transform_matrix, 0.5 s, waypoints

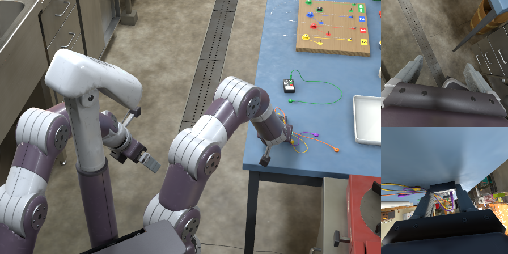R 352 -678 21, 59 -50 -63, 65 76 0, 49. L 390 -256 66, 17 -49 -85, -94 -33 0, 93. Camera -773 171 1216, 68 -34 -65, -46 -89 -2
right matrix: -0.479 0.648 0.592 0.352 0.407 0.761 -0.504 -0.678 -0.777 -0.001 -0.629 0.021; gripper: 0.049
left matrix: 0.278 -0.945 0.174 0.390 -0.805 -0.328 -0.494 -0.256 0.523 -0.003 -0.852 0.066; gripper: 0.093

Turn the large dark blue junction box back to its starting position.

right matrix: -0.488 0.623 0.611 0.354 0.387 0.782 -0.488 -0.685 -0.782 -0.002 -0.623 0.021; gripper: 0.039
left matrix: 0.278 -0.945 0.174 0.391 -0.806 -0.328 -0.493 -0.256 0.523 -0.003 -0.853 0.066
